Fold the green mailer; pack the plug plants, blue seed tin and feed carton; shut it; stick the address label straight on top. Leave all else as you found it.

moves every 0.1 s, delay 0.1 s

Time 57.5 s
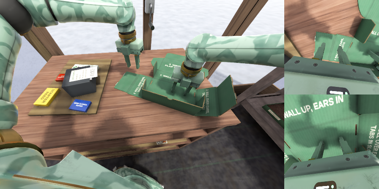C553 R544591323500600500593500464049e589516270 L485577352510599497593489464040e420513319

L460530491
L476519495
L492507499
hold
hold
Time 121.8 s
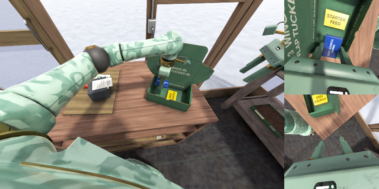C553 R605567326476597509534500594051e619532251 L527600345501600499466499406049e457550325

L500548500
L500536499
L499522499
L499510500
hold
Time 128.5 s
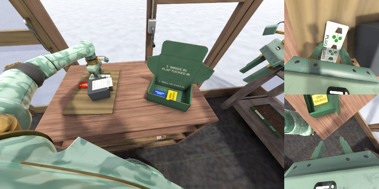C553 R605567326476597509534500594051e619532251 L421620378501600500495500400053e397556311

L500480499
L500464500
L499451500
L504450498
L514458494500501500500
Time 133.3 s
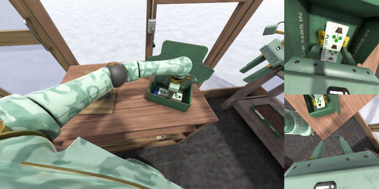C553 R605567326476597509534500594051e619532251 L542619339500600500466500406066e473560318

R493504509501500500500 L500456500
R492505511501500499500 L497448501
R493505511501500499500 L493452502499499499500
R493506511 L481463506499499498500
R492506512501500500500 L467475511498500497500
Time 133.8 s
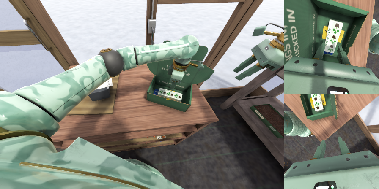C553 R602570331476597510534499594041e616533255 L540597340502600500467500406040e470549322

R491505512 L458481515498500496500
R492504511502500499500 L454483516497500495500
R493504511 L454484516497500495500
R492505511 L454485516498500495500
R492506511501500500500 L454485517498500495500
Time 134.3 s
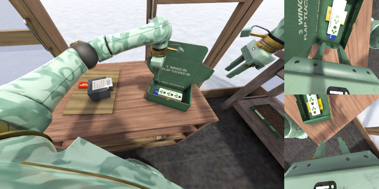C553 R598573337477597512534497594041e612535260 L517587348511599497467500406040e447546327

R492505511 L455485517497500496500
R493505511501500499500 L460485518498500496500e467500496
R494505510 L467485522499500495500
R496503506501500500500 L479488530499501496500
L492489537500500496500
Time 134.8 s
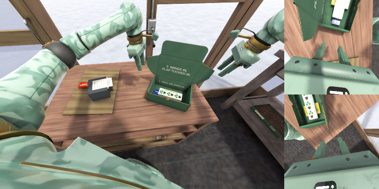C553 R594576343478597513534496594041e607536265 L496579359520598494467501406040e427545326

L506490543502500496500
L512492544503500496500
L509496528
hold
L501499501
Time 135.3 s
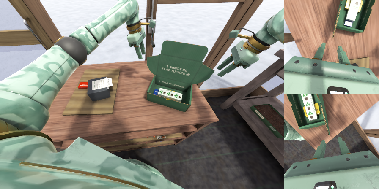C553 R594576343477596513534495594041e606536265 L498576377527596495466504406040e437543328

hold
hold
hold
R499499500
R493502501 L504501497
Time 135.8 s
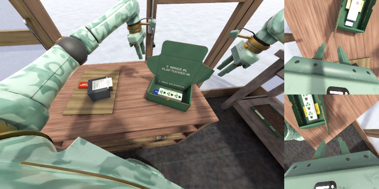C553 R594576343477596513534495594041e607536265 L498576377526596496467505406040e438542328

R483508504 L513505493
R475512504 L520508490
R472512503500498500500 L522508490
R478508501500497500500 L521507489500502500500
R489503500 L518506488500505500500
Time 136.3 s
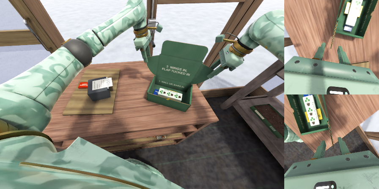C553 R584581345477597513532495595041e604539267 L507579374526596496466505406040e442544328

L513505490500505500500
L506502495500503500500
hold
hold
R500499499500500500460 L500499499500500500460
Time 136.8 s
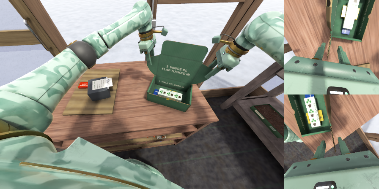C553 R582581345477597512531495595041e604540267 L512581371526596494461505408040e445546327

hold
hold
hold
hold
hold
R498499496501508500500 L498500496501492499500
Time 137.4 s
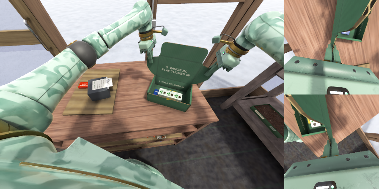C553 R582581345477597513531495595002e604540267 L512581371526596494461504408002e445546328

R497500493501516500500 L497500493501484498500
R496500491501519501500 L497500491501481498500
R496500492500519501500 L498500491500480498500
R495500492500519501500e510494490 L499500491500480498500
R495500493500520501500 L500500491500481497500
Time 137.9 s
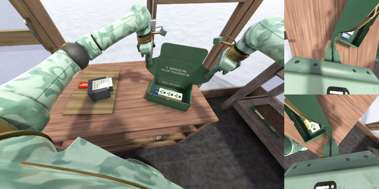C553 R581582342481596521557493582002e610540262 L511581367528596503491506401002e438547327

R494500493500520501500 L500500491500481497500
R494500493500519501500 L501500490500481497500
R493500493500519501500 L502500490500481497500
R492500494500520502500 L502500490500481498500
R492500494500520502500 L503500490500481498500
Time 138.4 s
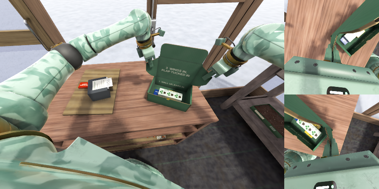C553 R578582339489595530583493555003e614538257 L511582363528595514528506404002e432547327

R492499495500519501500 L503500491501481497500
R491499495500518501500 L504500491501481497500
R491500496500518502500 L504500492500481498500
R491500497500519502500 L505500492500481498500
R490500497500519502500 L505500492501482497500
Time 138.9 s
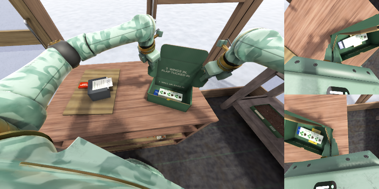C553 R574583336498594535598494521003e615535257 L512582359524594524561505421002e431545327

R490500497501519502500 L506500491502482497500
R490500497501518502500 L506500491502482497500
R489501497502517501500 L507501491503482496500
R489501497503517501500 L507501492504482496500
R489501497504517502500 L507501492504483495500
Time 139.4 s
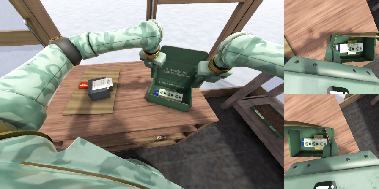C553 R570583335509592539599497484003e612532259 L515583355518592534586502448002e434542327

R489502498504517502500 L507502492504483495500
R488502498504517502500 L507502492504483495500
R489502498505516502500 L507502492504484495500
R489504496507513501500 L506503491507487494500
R490506494510508499500 L504505489510491493500
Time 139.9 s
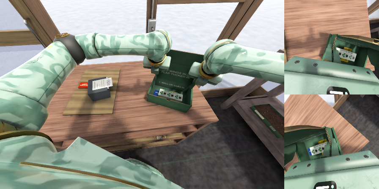C553 R565585334521587544588504452003e609529263 L517585351513588546598496480002e438541328

R491509491513503496500 L501509488514496493500
R492512488515500494500 L499511487517500494500
R492514488516498494500 L499513487519502494500
R493515490517498493500 L499514487519502494500
R493516491517498493500 L499515488519502494500
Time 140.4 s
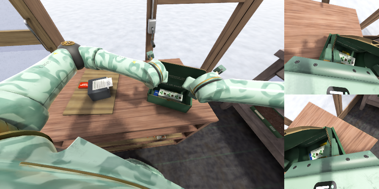C553 R563591329531568566585512449003e609534263 L516590346518569570598488485002e437546327

R494516492516498493500 L500515490518502494500
R494516493516498493500e496543498 L501516491518502494500e499537490
R494515495515498493500e496550493 L501515492517502494500e497542487
R495510497509498495500e497533494 L502509494511502497500e498528490
R496503499
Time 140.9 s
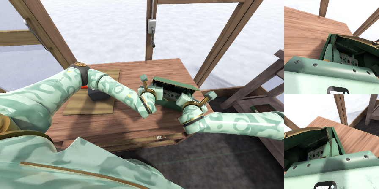C553 R562599325537540584587517454003e608553261 L515599342525540588597483481002e436564323

R496500500499499499500 L503500497501502501500
hold
hold
R496499500499498499540 L503499498
R496500500499498499540
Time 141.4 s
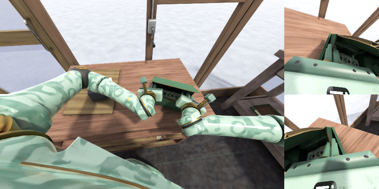C553 R561599325537539584587518453003e608557261 L515599342525539589596483480002e436567322

R498500500499498498540
R500499500499499499540
R500499500499500500540
R500499500500500500532
R500499500500500499500
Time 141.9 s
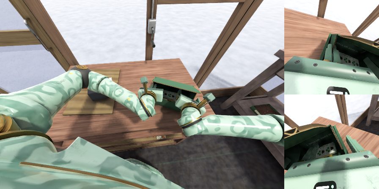C553 R560599325536540584587517455103e607557261 L515599342526539588596484479002e436567322

hold
R499499498
R496495490e501509495
R492491481e502519490
R490489477e500526488
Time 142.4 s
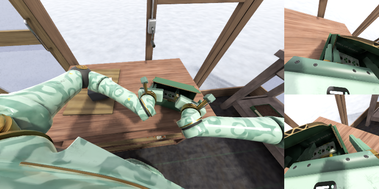C553 R559598323536540584588516455110e608558260 L515599342526539588596484479002e436567322

R495489477501501500500e500530485
R518493478501508500500e506533472
R542497480500514500500e512533459
R551499481499515499500e514527455
R548498484499513499500e513517460
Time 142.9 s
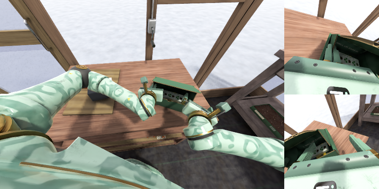C553 R569594311546541579581517444110e610574247 L515599342526539588596484479002e436566322

R534494494496504497500e516495476
R522490503493494495500e520475489
R517487507491490495500e522466493
R516487508490489495500e520466493
R515486509491489495500e517468492
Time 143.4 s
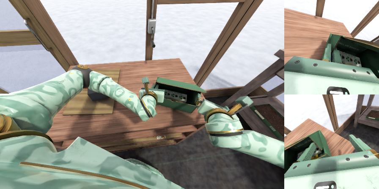C553 R580591311542548577586505450110e620569236 L517599340528539588596484476006e437566322

R515486509491490495500
R515485509490490495500
R515485508490490495500
R513484507491490495500
R512483506491489494500
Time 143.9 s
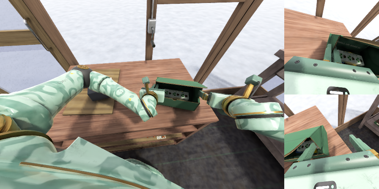C553 R582585316524561576597490477110e627554232 L517598340528539588596484477004e438566322

R510482505491489494500
R508481504490489494500
R504481503490489494500
R494483503490487495500
R492483503490486496500
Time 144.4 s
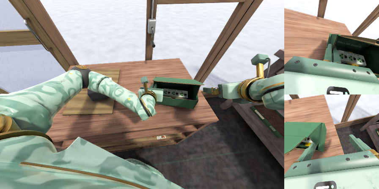C553 R583576319512573568598479505110e629544232 L515599342526539588596484479002e436566322

R491484503489485496500
R489485504489485496500
R488485504489485496500
R485486505490485496500
R480489506490485496500
